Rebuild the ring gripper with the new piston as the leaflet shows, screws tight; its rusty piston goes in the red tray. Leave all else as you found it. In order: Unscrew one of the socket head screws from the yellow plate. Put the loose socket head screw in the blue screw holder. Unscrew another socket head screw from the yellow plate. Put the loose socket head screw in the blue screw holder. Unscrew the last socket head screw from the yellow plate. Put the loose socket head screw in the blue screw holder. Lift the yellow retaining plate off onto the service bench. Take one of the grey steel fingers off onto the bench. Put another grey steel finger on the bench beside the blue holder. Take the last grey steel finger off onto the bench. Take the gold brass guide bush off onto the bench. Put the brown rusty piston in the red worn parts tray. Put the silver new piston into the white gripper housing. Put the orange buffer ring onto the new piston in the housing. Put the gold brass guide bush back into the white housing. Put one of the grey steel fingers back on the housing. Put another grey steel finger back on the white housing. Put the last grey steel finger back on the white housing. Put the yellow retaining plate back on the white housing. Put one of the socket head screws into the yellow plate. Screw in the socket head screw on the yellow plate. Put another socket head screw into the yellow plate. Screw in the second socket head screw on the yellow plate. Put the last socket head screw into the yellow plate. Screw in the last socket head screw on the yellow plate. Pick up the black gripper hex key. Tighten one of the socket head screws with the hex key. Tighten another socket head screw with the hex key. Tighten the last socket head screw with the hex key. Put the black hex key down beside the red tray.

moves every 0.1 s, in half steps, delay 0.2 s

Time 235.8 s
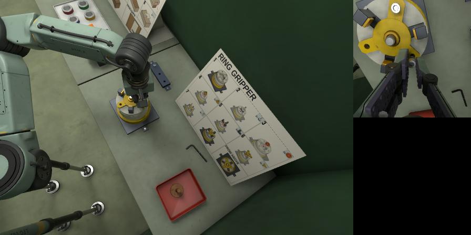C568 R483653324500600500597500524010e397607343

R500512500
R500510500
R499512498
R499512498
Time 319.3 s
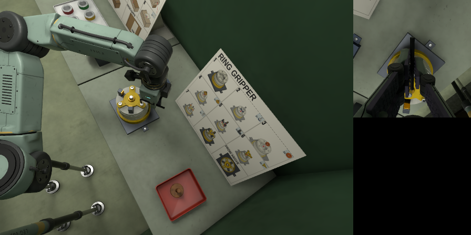C568 R495648320500600501465500406005e410605343

R502510499
R500510500
hold
R500506500
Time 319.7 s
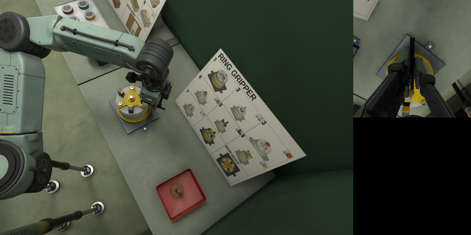C568 R496650319500600501465501406005e410606344

hold
hold
hold
R493498488500528500500
R486498476500558500500e499522510
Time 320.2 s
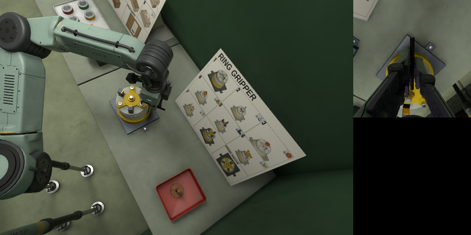C568 R496651319500600501465500406005e410607344

R480500474498570501500e499524510
R476500475498572501500e497528511
R473500478498572501500e496536514
R468498482497574502500e485518506
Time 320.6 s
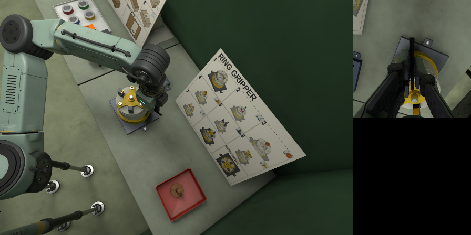C568 R493651315500600501431501427005e410612346

R466498485497574502500e475502501
R463498489498576501500e476508503
R464498493499576503500e470502501
R461498497499578503500e468504500
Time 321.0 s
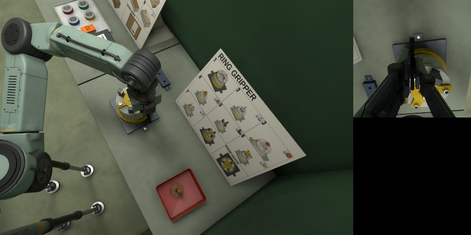C568 R487651312501600501404501471005e406614347

R460498503499578503500e466500497
R460498507500576504500e469506499
R461498513500578504500e467500496
R463498517500574504500e466496494
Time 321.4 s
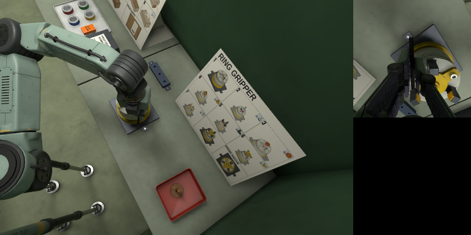C568 R481651311502600500403502523006e399615347

R471500514503548505500e475496496
R480500509503524505500e492498498
Re499498498
hold
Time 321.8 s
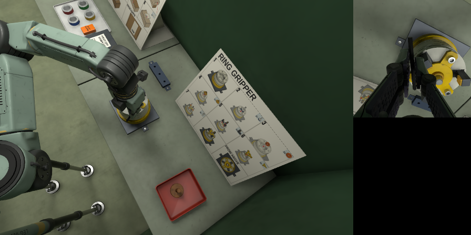C568 R477650313502600499418502557007e395614346

R488500507502506503500
R493500504502494503500
R498500501503480505500
R503500498502474503500e507474491
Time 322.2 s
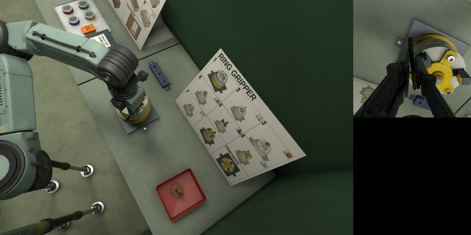C568 R477650313502600499417502556007e395613346

R507500496501472502500
R505500497501482502500
R502496499
R502478499
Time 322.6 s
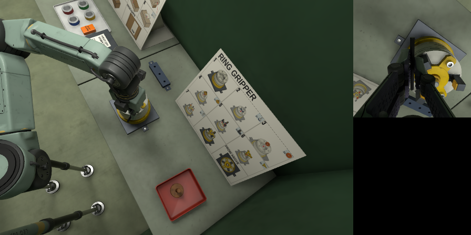C568 R478651312501600500408501540005e396609344

R509464495500496500500
R526476485500486500500e526468489
R548500474501474502500e547466489
R569524464501462502500e581490499
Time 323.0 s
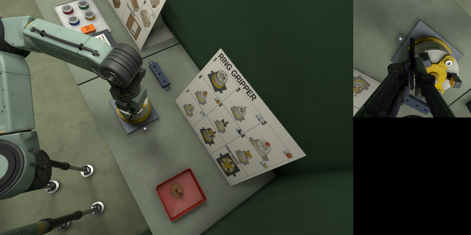C568 R480646311500600500407500537005e399605343

R586538457503452501500e608516506
R593546450503448501500e617518498
R599548447504448500500e619522490
R600548446504448500500e619524481
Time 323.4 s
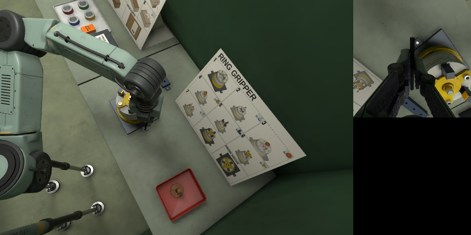C568 R495651303498600501400498507005e420605342

R599548447502448499500e610514470
R599548447502446499500
R597548448504446500500e606530459
R592546451504450500500e598540458
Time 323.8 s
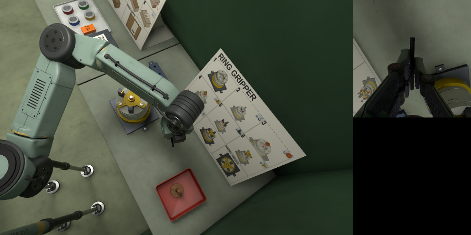C568 R516662292495600502405496469005e445609336

R583544456502456499500e583530456
R560536467502468499500e554518466
R536534479502480499500e532514479
R518534492501490497500
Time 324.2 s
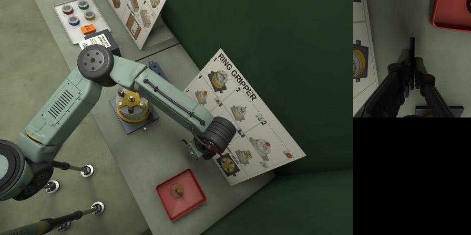C568 R535671281493600503422496438005e463615327

R506534499
R500526500
R498516501
R498510501
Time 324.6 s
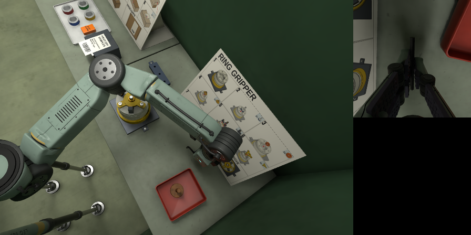C568 R538678279494600503426497433005e466618326

R498510501
R498514501
R498516501
hold
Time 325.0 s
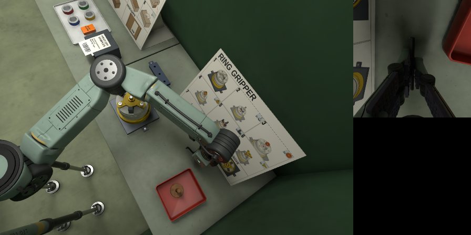C568 R538679279494600503426498433005e466619326

R499510503
hold
R499508503
R500500500500500500500
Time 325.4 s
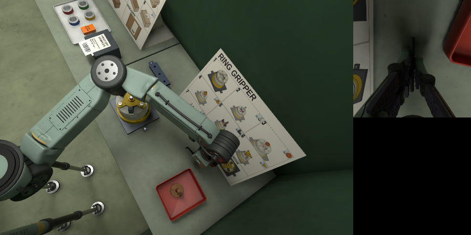C568 R538681279494600503426498433005e466619326

hold
hold
hold
R500500500500500500510
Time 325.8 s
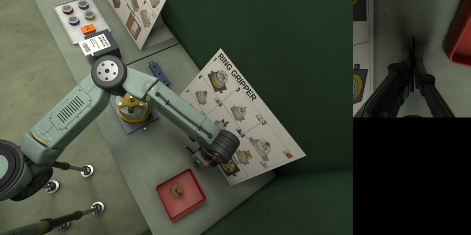C568 R538681279493600504426498433005e466619326

R500500500500500500506
hold
hold
hold
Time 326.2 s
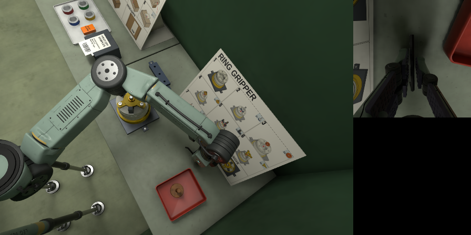C568 R538681279493600504426498433012e466619326

R502504503
R502508508
R504508511
R506504510
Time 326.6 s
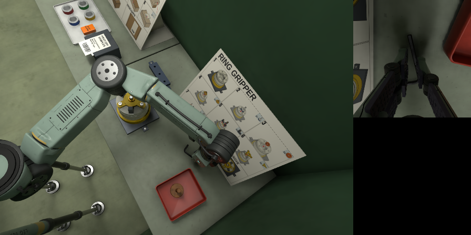C568 R538681280494600504426498433012e466620326

R507504508
R507504508
R503502505
hold
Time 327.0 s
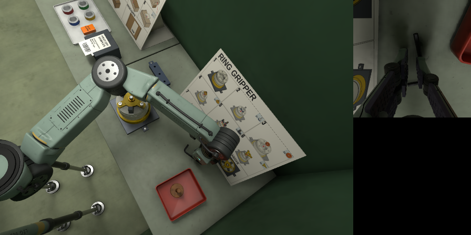C568 R540682282493600503426497433012e466621326

hold
hold
R500480500499500498518
R498458501
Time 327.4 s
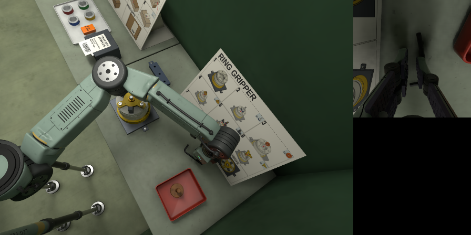C568 R540682282494600503426498433012e466621327

R494444506499502498500e487472501
R490438511498504497500e480468505
R486438515497504495500e472472512
R485440518496506493500e469476514
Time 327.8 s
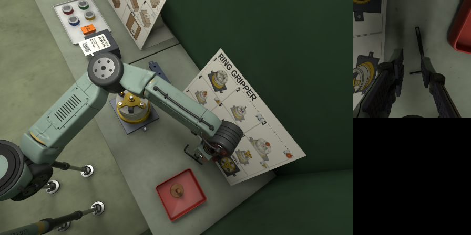C568 R539671283496600502425498434030e463616327

R486452515e472480512
R490466511498502497500
R496484505499502498500
hold
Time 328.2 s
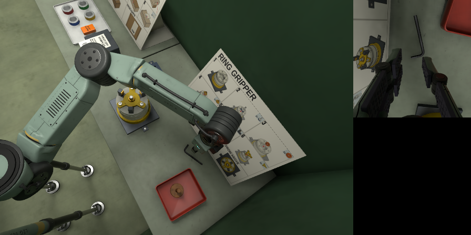C568 R536661287500600500423500436030e457611330

hold
hold
hold
R501524490500490500489
R502552480500480500500
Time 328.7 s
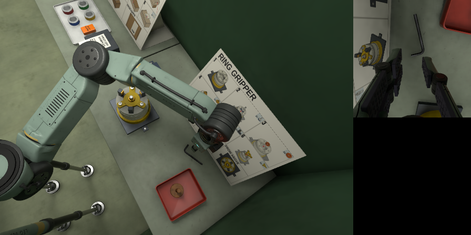C568 R536660287500600500422500437030e457611330

R504576472500474500500e513522499
R505582469500470500500e515522498
R502566476500474500500
R502546483499482498500
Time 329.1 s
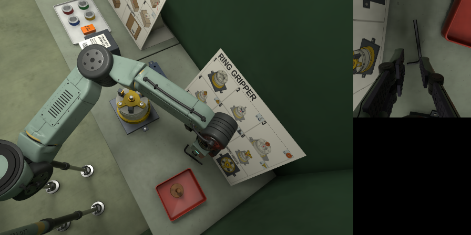C568 R536672282500600500433500426019e460616330

R499522491
R501506497500498500500
hold
hold
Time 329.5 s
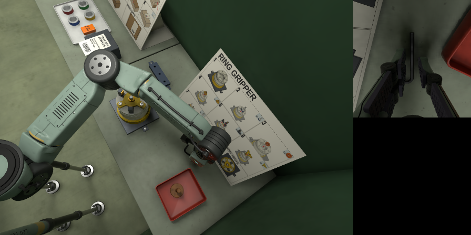C568 R536681279500600500441500419019e461618330

hold
R500504500
R500508500
R500510500
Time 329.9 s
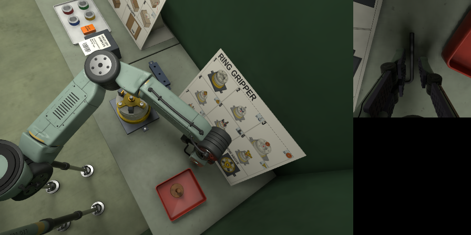C568 R537681279500600500442500419019e462619330

R500510500
R500512500
R500512500
R500512500
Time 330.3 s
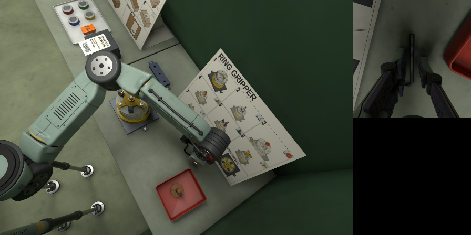C568 R537683279500600500442500419019e462620330

R500510500
R500512500
R500500500
hold
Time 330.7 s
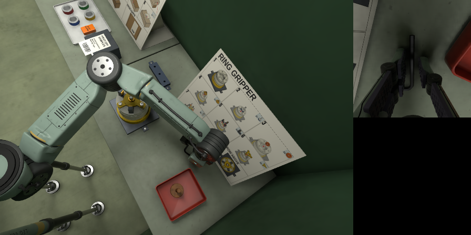C568 R536685279500600500442500419019e462621330

hold
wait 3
R500502500500500500481
R500504500
hold
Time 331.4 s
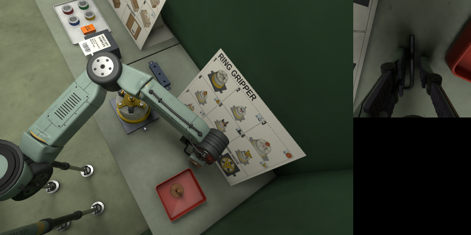C568 R536685279500600500442500419019e462621330

hold
hold
hold
hold
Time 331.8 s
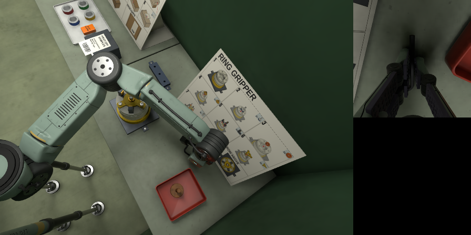C568 R536685279500600500442500419007e462621330

R500498500
R498476501
R496452505500498500500
R488436514500488500500e479464503
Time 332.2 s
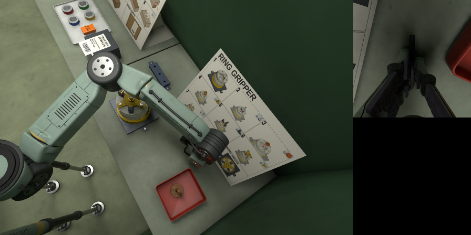C568 R536685279500600500442500419006e462620330

R476430526500474500500e466456509
R459424545500454500500e448464521
R445420560500440500500e433478532
R435422571498432501500
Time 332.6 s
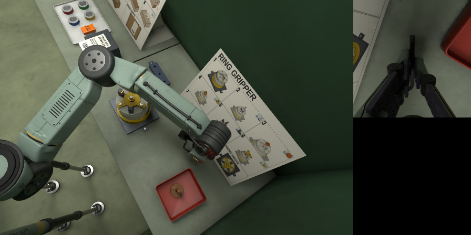C568 R533671283500600500453500412006e454613333

R431430576496428500500
R427444580482422492500
R421458583466414481500e338514551
R419470587457412474500e315536544
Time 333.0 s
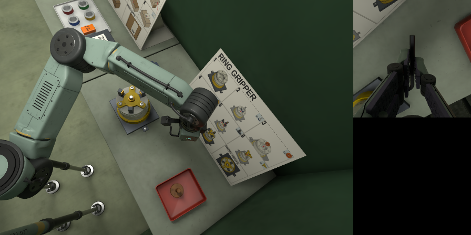C568 R519655299503600498503498400006e433608341

R422476588456412473500e311550525
R421478591455410471500e308560504
R423480587457416470500e323564483
R431486580463430468500e341574470
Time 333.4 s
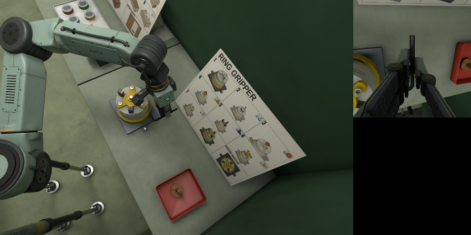C568 R502648317531593478559463428006e392618347

R442490567471448462500e368584461
R454496555478466455500
R456498551485478446500
R456500551486480441500
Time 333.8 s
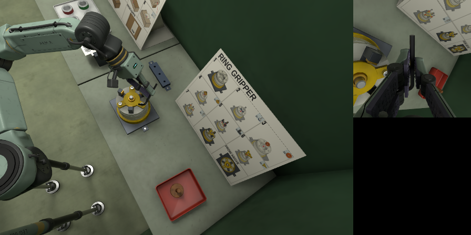C568 R488646333564574478569432473006e362637339

R456500551487480438500e440672422
R458500550488482440500e466666415
R456502551486482441500e494664411
R462508546487484447500
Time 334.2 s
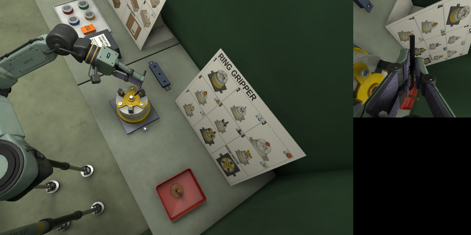C568 R478645344592536484535407490006e349673324

R470512536492486458500e540632426
R483522519496492477500e546596448
R493532509498498492500e532556467
R499522503e511520487
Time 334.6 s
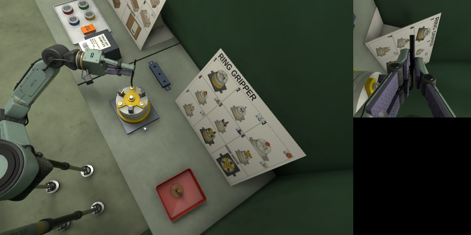C568 R471647353600501493501400499006e356701308

R500508500
hold
hold
hold
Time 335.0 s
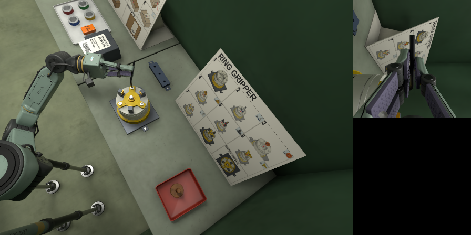C568 R471651354600500493500400500006e357704306

R500504500
R500506500
R500508500
R500510500e510514494
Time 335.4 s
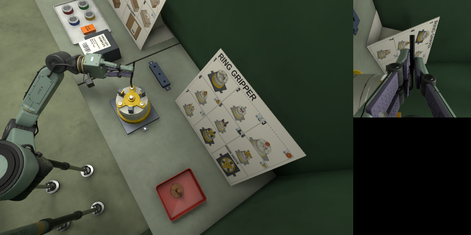C568 R471651354600500493500400500006e357704306

R500512500e516520491
R500508500e517518493
R500504500e514514496
Re511510498
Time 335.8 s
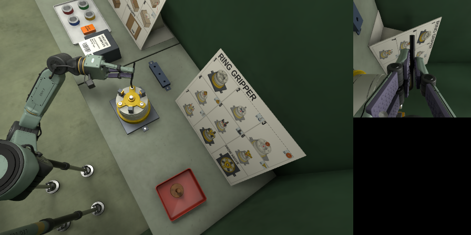C568 R471654354600500493500400500006e360707304

hold
hold
R500500500500500500510
hold
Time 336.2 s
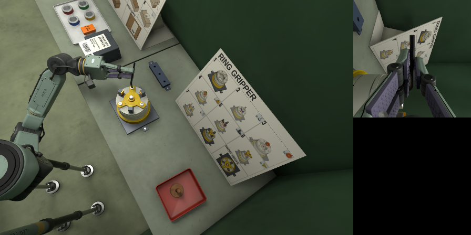C568 R471654354600500493500400500006e361709304

hold
hold
R500500500501500509500
R500498500499500526500
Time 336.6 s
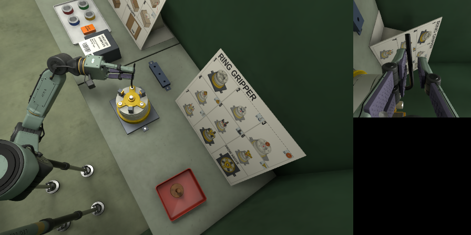C568 R471654354600500493500400500017e361708304

R503496501501502546500
R503494501500504560500e443346592
R504494502502504571500
R504494502502502575500
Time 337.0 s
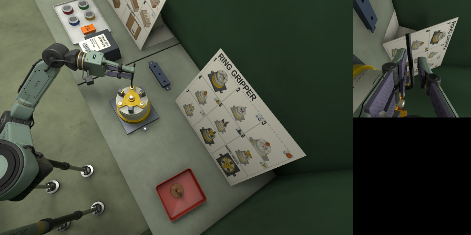C568 R471653354595530492530405499017e352688317

R505496501501502576500e524302584
R508498502502502578500
R508498502502504578500
R508498502501504581500e610336549
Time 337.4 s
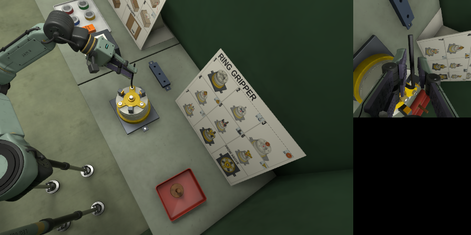C568 R472652354564576491577436497017e356646336

R508500502502504578500
R507500500503504572500
R505500501503502556500
R503500501501500530500e555462503
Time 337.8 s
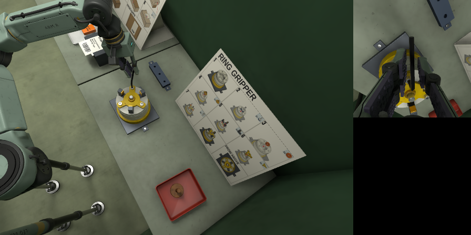C568 R474652355512599491599487494017e381617344

hold
hold
hold
hold
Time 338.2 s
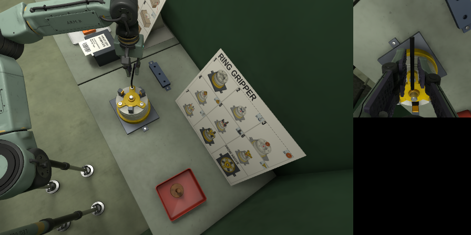C568 R474652355499600491600500494017e388612344

hold
R500500500500500500484
R500500500502498499500
R501496497511498498500
R499492494518498499500
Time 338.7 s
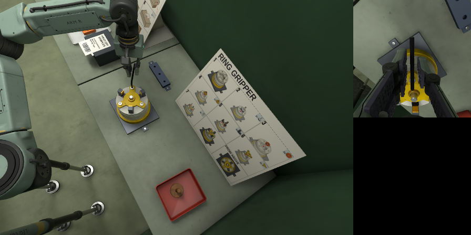C568 R474652355499600492600500494010e388612344

R499492494513500499500
hold
hold
R502474496
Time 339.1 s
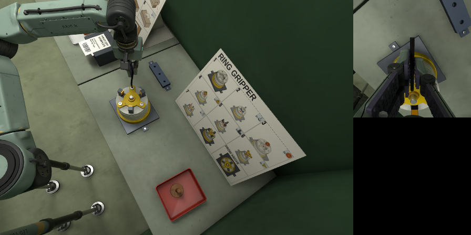C568 R474651354500600501600500495005e386609343

R507452491498502501500
R519458477496518500500e528480497
R534478464492536502500e542492505
R553502444486552504500e563512516
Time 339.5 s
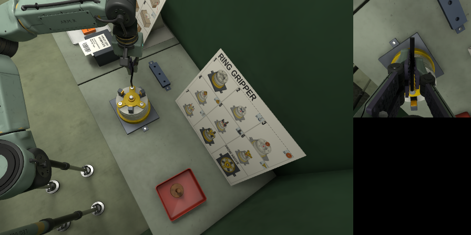C568 R476644351500600499599500489005e389607342

R564522428482566506500e580528522
R571534419482572506500e594534521
R575534414481576504500e604536515
R578536412480576502500e605516501
